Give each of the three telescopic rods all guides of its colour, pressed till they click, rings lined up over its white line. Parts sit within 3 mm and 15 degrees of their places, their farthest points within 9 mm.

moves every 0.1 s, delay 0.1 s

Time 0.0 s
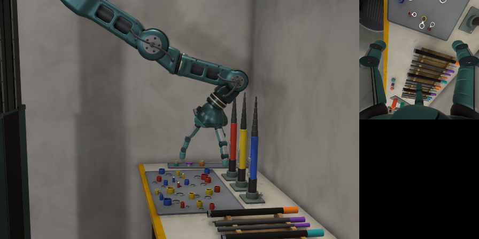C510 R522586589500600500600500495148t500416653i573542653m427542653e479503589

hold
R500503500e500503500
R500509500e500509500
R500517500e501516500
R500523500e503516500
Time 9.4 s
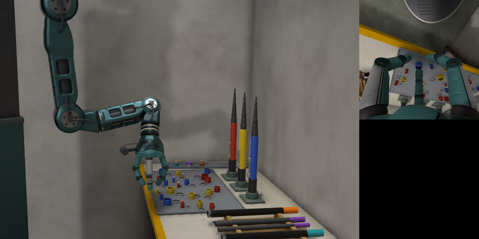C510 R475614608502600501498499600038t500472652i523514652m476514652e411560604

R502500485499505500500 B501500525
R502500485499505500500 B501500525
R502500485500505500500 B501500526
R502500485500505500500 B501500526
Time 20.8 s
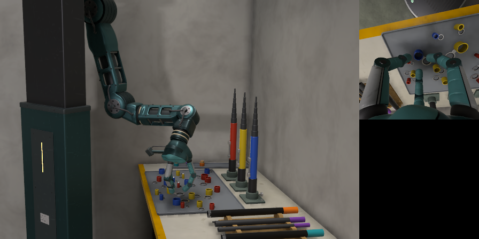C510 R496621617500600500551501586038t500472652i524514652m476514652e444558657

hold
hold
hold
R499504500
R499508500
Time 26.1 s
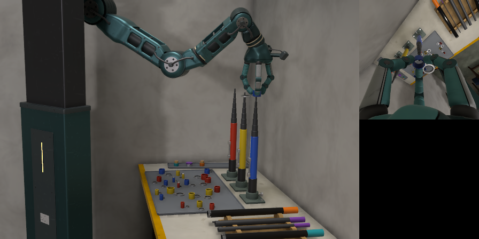C510 R562542633500600500409500458023t500479652i517510652m483510652e494521643

R500536500i497499499m503499499
R500537500t500502499i498499499m502499499
R500535500501501500500
R499528499505501500500
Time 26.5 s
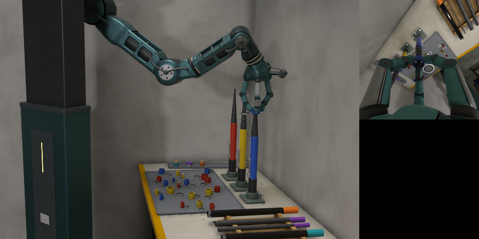C510 R562557633500600500409500458024t500479652i517510652m483510652e489527644

R499519498510500499500t500501500i498499499m502499499
R499511496515500498500i498500499
R499506496518500498500
R500505496518500497500i498500500
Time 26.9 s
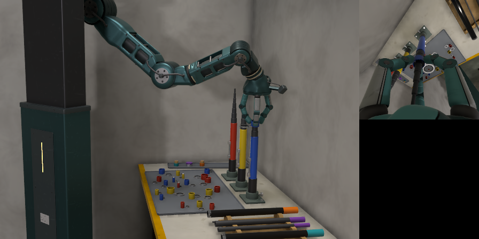C510 R562566633501599514409506460024t500479652i517510652m483510652e486529641

R500506497518500497500i498500500
R500507497515500498500i498500500
R499508497511500499500
R499511498506500500500
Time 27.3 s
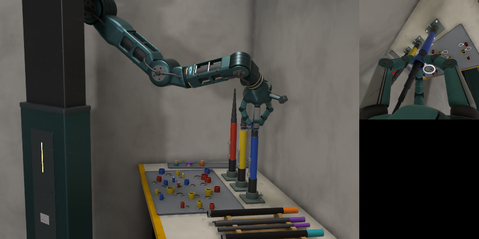C510 R562569632504592539409519463024t500478652i517510652m482510652e486526633

R500512499
R500512500
R500509500i499500500
R500507500t500501500m501500500
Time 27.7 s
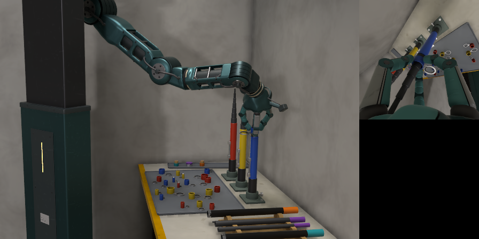C510 R562573632504590544409521464025t500478652i517510652m482511652e486525632

R500504500501500499500t500499500i501500500m499500500
Rt500499500i501501500
R500499501502500500500t500498500i502501500m498501500
R501498502t500497500i503502500m498501500
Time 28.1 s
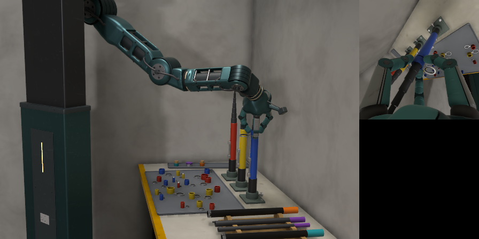C510 R562575632505589544409523464027t500477653i517510652m481511652e485525632

R501496501501500500500t500495500i506503500m496502500
R500492501t500497500
R500488500t500498500m497502500
R500489499498500500500
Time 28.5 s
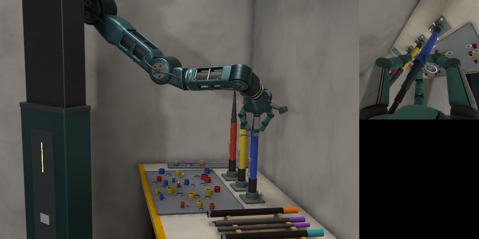C510 R562573632504589546409523464036t500472653i522513652m478513652e486525631

R500492497496500500500t500504500i498499501m503499500
R499496498497500501500t500506500i497498501m504498500
Ri496498500
R500499500499500500500t500506500i495497500m504497500
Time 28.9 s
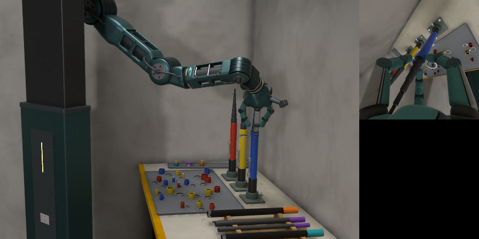C510 R562570631504590543409521464034t500475653i522513653m478513652e486525632

Rt500506500i495497500m504497500
Rt500506500i495497500m504497500
Rt500506500i495497500m504497500
Rt500500499i495497500m501500500
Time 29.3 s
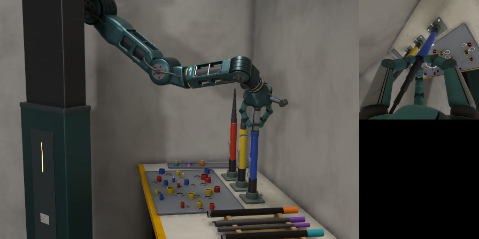C510 R562570631504591542409521464022t500482653i517510653m482510653e486525632

R500503500i495497500
R500506500i495497499
R500508500t500501499i499499499m502499499
R500511501t500504499i496498498m506497498
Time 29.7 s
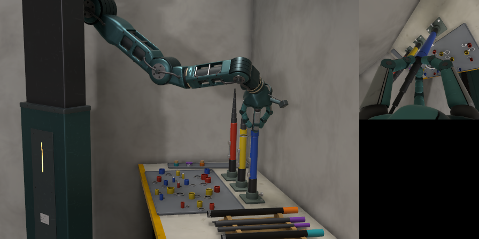C510 R562570631504591542409521464018t500481652i512507653m482510653e486525632

R500515503t500505499
R500517504i500500501
R500518504i499500500m505497498
R500521504
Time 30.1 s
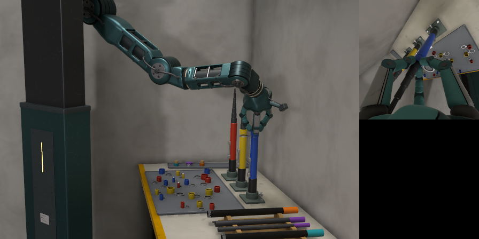C510 R562573630505591542409522464015t500482652i509505651m483510653e486524632

R500521504
hold
hold
hold
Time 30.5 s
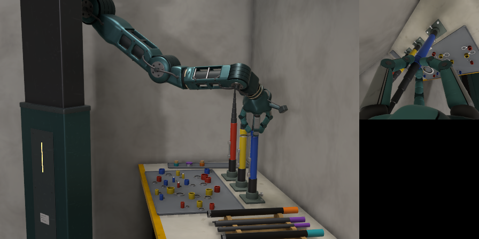C510 R562576630505591542409522464020t500479654i509505650m480512653e486524631

R499489504t500508497i497498499m511494496
R499473505497500501500t500507497i496498498m510494496
R501467507489499501500t500503499i498499499m503498499
R501466509480499502500t500500499i500500499m499501500
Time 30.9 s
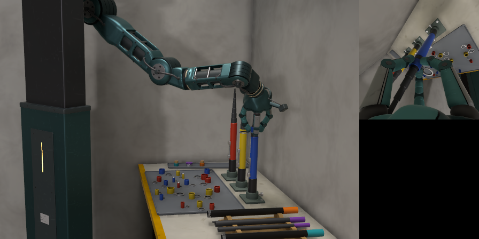C510 R562572631504591541409520463020t500479654i509505651m480512654e486525632

R500454510475500503500t500499500i501501500m498501500
R499442511475500503500t500498500i502501500m498501500
R492441513481500501500t500498500i502501500m498501500
R481451517489499500500t500495500i506504500m496502500
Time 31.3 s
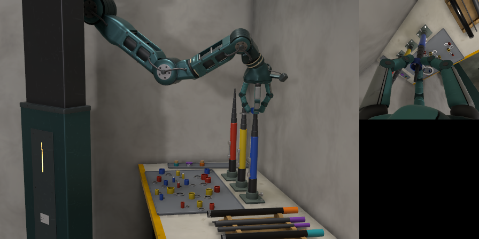C510 R562553633501600509409504459025t500478654i512507651m477513654e490525641

R466477526495497500500t500496499i509505500m497502499
R454502534498496500500i508505500m500500499
R451522539499497500500t500500499i506503501m502499499
R454533541500497501500
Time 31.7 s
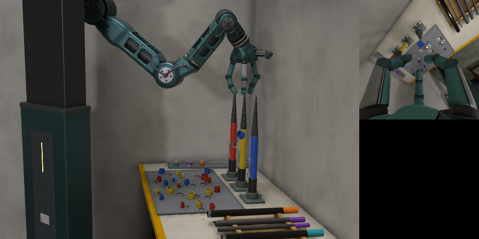C510 R549542643502600498411501455037t500473653i520512652m475515653e487531648

R457539540500497502500
R458541539500497502500m501499500
R459543538500497501500
R460543538500497501500
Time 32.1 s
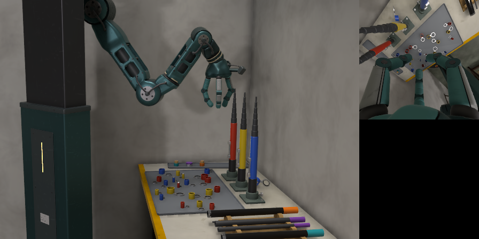C510 R530558660501600497413500451037t500473653i523513652m476514653e469548659

R460543538500496501500
R460544538500496501500
R461544538501496501500
R461544537501495501500
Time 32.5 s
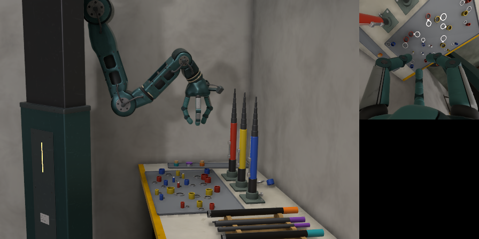C510 R512577677501600496415499447036t500473653i523513652m477513653e444558666

R461545536501495501500
R462545535501495500500
R463546534501494500500
R464547532502493500500
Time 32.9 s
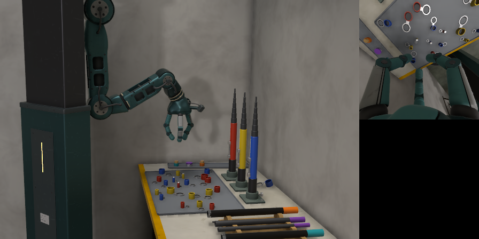C510 R496596693500600497420498441036t500473653i523513652m477513653e423560664

R470544527503494500500
R478540520503496500500
R488531511502498500500
R495522504501499500500
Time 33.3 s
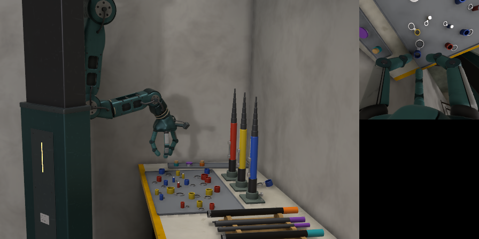C510 R482615704500600499425499434036t500473653i523513652m477513653e413559658

R499513502
R500506500
R501502500
hold
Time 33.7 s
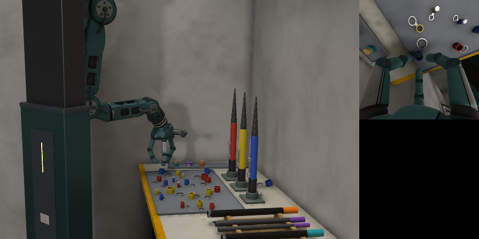C510 R481622705500600500426500433036t500473653i523513652m477513653e413559657

hold
hold
R500503500500499500500
R500508501
R500514501500499500500
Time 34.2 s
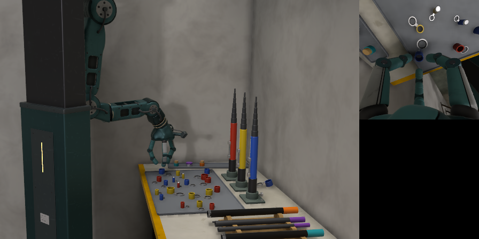C510 R481623705500600500426500433036t500473653i523513652m477513653e413559657

R500518501500499500500t500504500i498499500m503498500
R500516500t500506500i496498500m505497500
R500511500
Rt500505500i496497500m505497500
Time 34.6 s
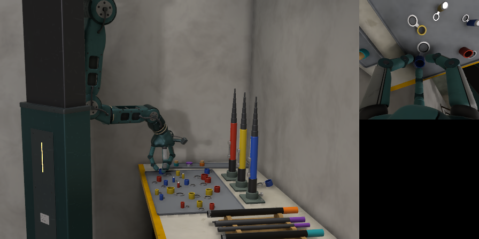C510 R481630706500600500427500432029t500478653i521512652m480512653e414559658

R499501500t500502499i498499499m503498499
Rt500506498i494496498m507496497
Rt500501499i499499499m502499499
R500499500i501500500
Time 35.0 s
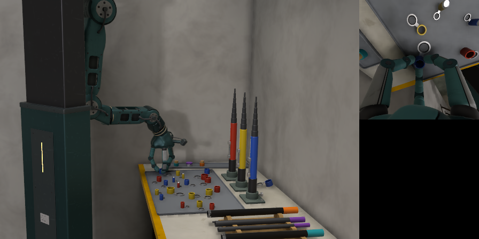C510 R481631706500600500427500432021t500482652i517510652m484509652e414559658

R500493500t500502499i496498498m504497498
R501484499499498500500t500506497i492495496m508495496
R506472495494491498500t500505498i492496497m507496497
R512463490488483497500
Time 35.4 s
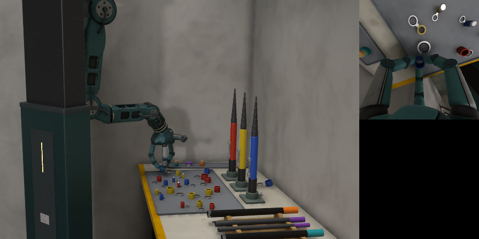C510 R481626705500600498429499430020t500482651i517510651m485509652e414559658

R519461484482473495500t500505498m507496496
R524464479477465495500t500506498i492495497m508495496
R526467477475461495500t500507498i491495496m509495496
R526469476475461495500t500507497m509495495
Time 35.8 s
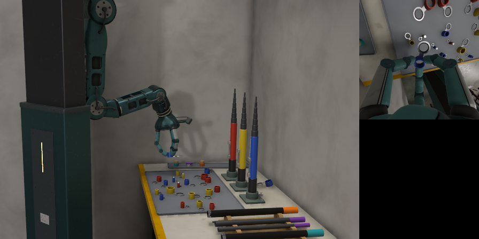C510 R490609697515595473464480409020t500482652i517510652m485509652e419560661

R526471474475461496500
R526472474475461497500
R526472474474461497500
R526472474474462497500
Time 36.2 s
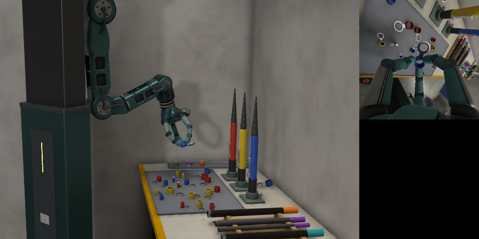C510 R503596685542580457516447417019t500482652i517510652m485509651e425560665

R526473474474463498500
R527473474474463499500
R527472474473464500500
R526473475473466501500
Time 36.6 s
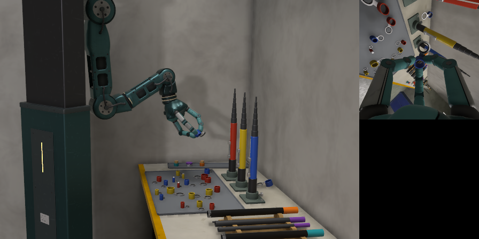C510 R515583674568562461549421462019t500482651i517510652m485509651e428560666

R526472476473467502500
R526471476473467503500i490494495m509495496
R526471476473468506500
R526470476472470508500
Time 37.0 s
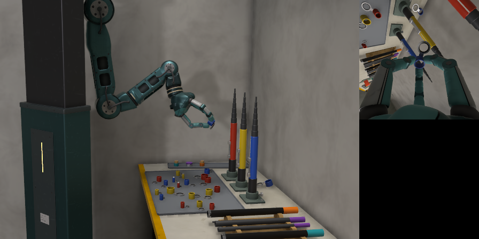C510 R526571663582552477556420522019t500482651i517510652m485509651e432560667

R526468477472471511500
R526467478472472514500
R527467478473473517500
R528467477475474520500
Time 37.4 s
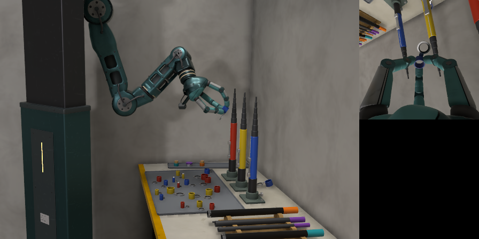C510 R538557653579560490547450573019t500482651i516510652m485509652e448557667

R528465477477475524500
R529465477479476527500
R529468478483479530500
R529472479487482531500
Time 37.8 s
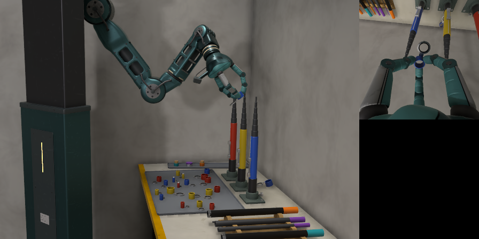C510 R550543643556583492525492596019t500482651i516510652m485509652e474545665

R527480482493487530500
R523488484499492527500
R518495487504497523500
R514501490507500519500
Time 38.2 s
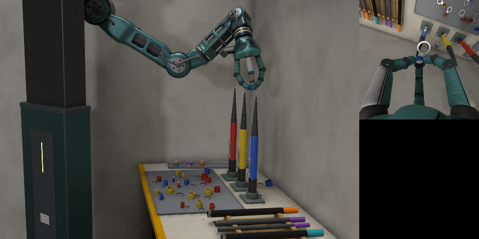C510 R560535635516598492508507599019t500482651i516510652m485509652e497521661

R508507494506502512500
R503510498504502506500
R500508500
R499504501
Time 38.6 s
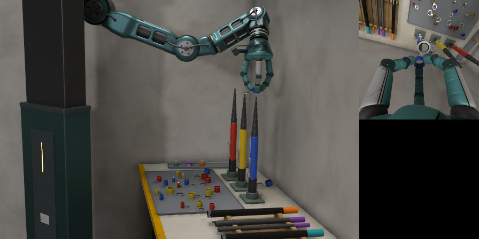C510 R562538633499600500510500600019t500482651i516510652m485509652e504507657

R499503501
R500501500
hold
hold
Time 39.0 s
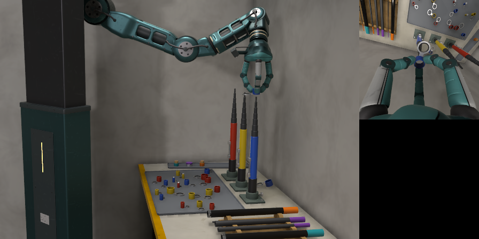C510 R562539633500600500510500600019t500482651i516510652m485509652e504507657

R500504500t500506498i492495496m508496497
R500509501t500504499i494496497m505497498
R500518501t500503499i495496498m504497499
R500526501t500502499i496497498m503498499
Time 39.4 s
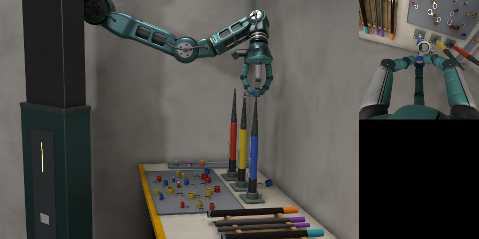C510 R562542633500600500510500600020t500482652i517510652m485509652e503508657

R500532500i497498498m503498499
R500534500501500500500t500502499m502498499
R499531499504501500500t500502499i498498499
R499525498507501499500i498498499m502499499
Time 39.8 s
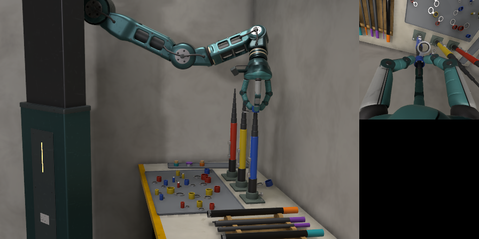C510 R562556633499600501510499600021t500482652i517510651m484509652e501513657

R500516497512500498500t500501499i498498499
R499508496516500498500i498498499
R499505495518500498500i498498499
R500506496518500498500i498498499m501499499
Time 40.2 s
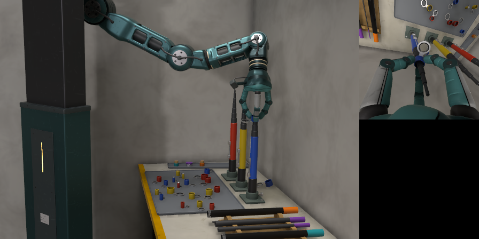C510 R562562632502598521510479597021t500481652i517510652m484509652e499515651

R500507497515500498500t500501500i498498499
R500508497511500498500i498498499
R499510498506500499500i498498499m502498499
R499512499
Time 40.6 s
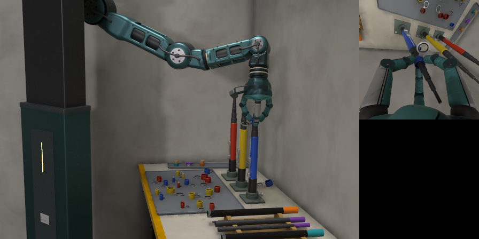C510 R562565632504592540509460591022t500482652i517510652m483510652e499513644

R499512500i498499500m503498499
R500510500500500500500i499499500
R500507500i499500500m501499500
R500504500501500500500t500499500i500500499m499500500
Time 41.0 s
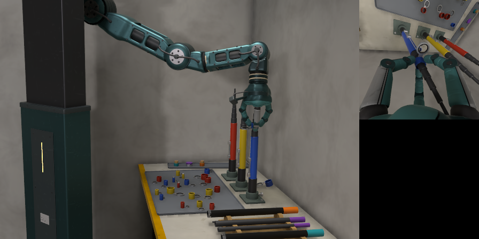C510 R562570632504591541509459591022t500482652i518510652m483510653e498513643

Rt500498500i501501500m499501500
R500499501501500500500t500497500i502501500m498501500
R500498501502500500500t500497500i502501500m498501500
R500496501t500495500i504502500m495503500
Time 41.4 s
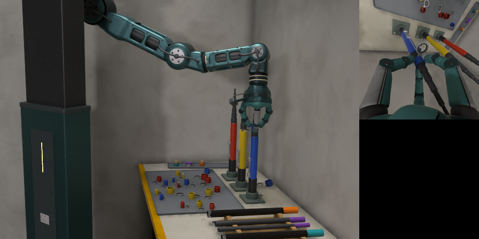C510 R562570632504591542509458590026t500479652i519511652m481511653e498513643

R500492501t500495500
R500488501
R500490499t500498501
R500493497t500502501i498499501m504498500
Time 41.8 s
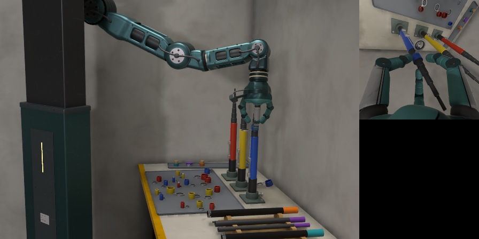C510 R562566632504590543509457590035t500474652i523513652m477513653e498512643

R499496497499500500500t500504500i496498500m505497499
R500497498t500505500m505497499
Rt500505500i495497500m505497500
Rt500505500i496497500m504498500
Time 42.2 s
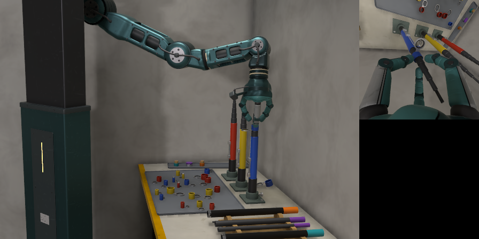C510 R562565631504591542509458590027t500478652i520511652m481511652e499512642

Rt500505500i496498500m504498500
Rt500505500i495497500m505497500
Rt500505500i495497500
Rt500505500i500500499m501500500
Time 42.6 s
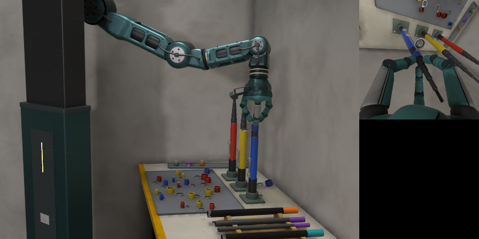C510 R562565631504591542509458590017t500484652i516509653m485508653e499512642

Rt500505500i500500499m500500499
Rt500505500
R500502500t500501500i498499499m502499499
R499504500t500502498i494496497m506496497
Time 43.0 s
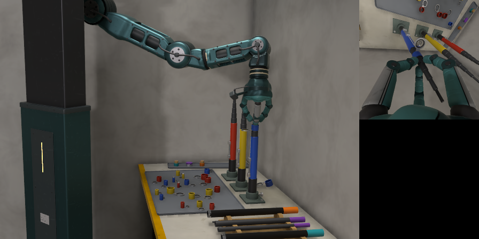C510 R562565631504591542509458590015t500489653i516510653m485509653e499512642

R499505501500499500500
R500504501500496500500t500502499i494497498m506497498
R500505501500496500500
R500508501
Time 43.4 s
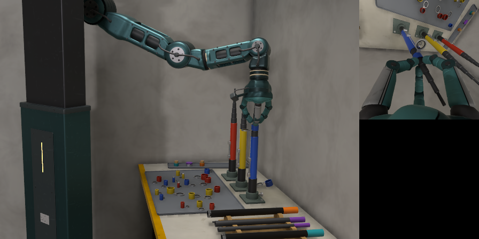C510 R562566631503591542506458590012t500491651i515509652m486508652e499512642

R500512501
R500516503500499501500t500498501i494498498m506497498
R500519504t500495503i494498498m507498498
R500522505t500495503
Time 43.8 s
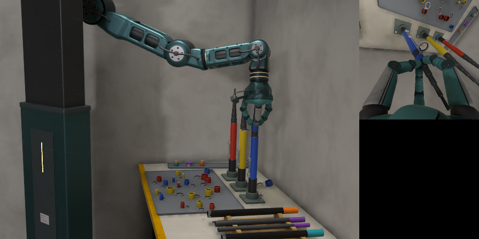C510 R562567630503591542505458591008t500496648i515509653m486508653e499511642

R500524505
R500523506
R500523506
hold
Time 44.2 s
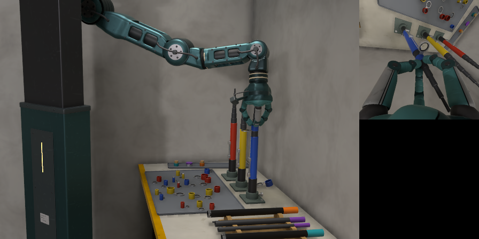C510 R562568630505590542504457590009t500497647i516509653m485509653e499510641

hold
R500504509498500503500t500493505i492495497m508495497
R500488510493500503500t500495503i493496497m507496497
R501473511483499503500t500501499i498499499m503499498
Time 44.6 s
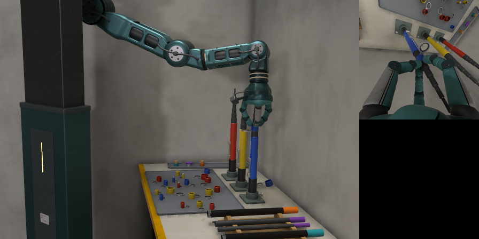C510 R562567630503591540505460591009t500496649i515509653m486508653e499511642

R500458511474499501500t500505496i502501500m499501500
R498442511473500500500t500505496i502501500m497502500
R496438511476499500500t500504496i503502500m495503501
R490454514482494497500t500502497i504502500
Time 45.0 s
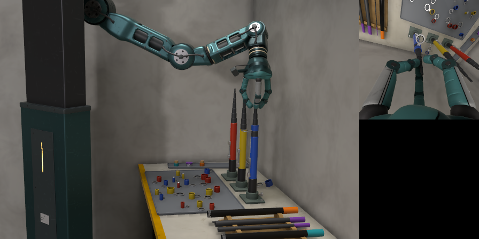C510 R562549632501600507505493600012t500493649i517510653m485509653e500514653

R481478519488489495500t500496499i505503500m495503500
R471497524491487493500t500486504
R465508530494486492500t500485505i502501500
R463523538497486493500t500488504i499499500
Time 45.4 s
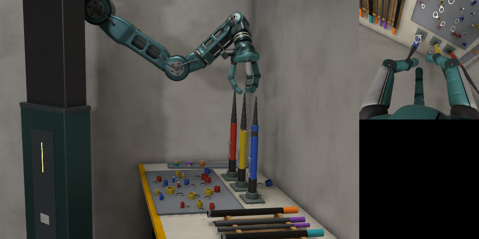C510 R553541641511599490490511599024t500487649i522513653m480511653e495524663

R465536544499488495500
R472545547501490497500t500496502
R479548546503492500500t500498501
R483551546503494503500
